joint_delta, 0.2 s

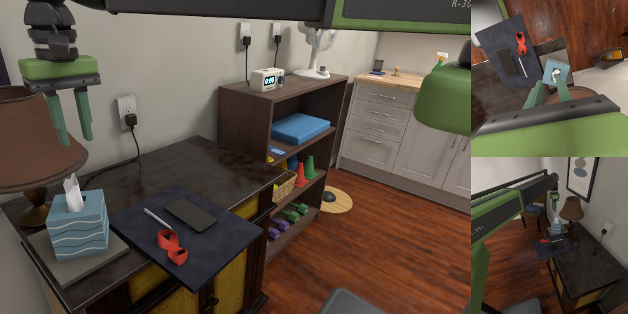R joints -47 317 0 -90 50, 620 611 1131, 0 0 -100, 5 100 0, 31. Torso joints 887. Camera 57 806 1358, 57 -69 -45, -75 -66 4

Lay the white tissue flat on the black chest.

R509521498504492500
